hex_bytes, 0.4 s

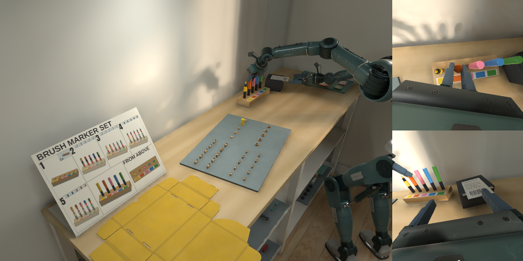R 614 686 1719, -87 18 45, 46 0 89, 110. L 321 648 1616, -28 86 44, 85 1 53, 17. Base. Camera 795, 0 53 85, 100 0 0

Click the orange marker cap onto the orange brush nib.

80080080080080080000086880575E800800800FFF800800800
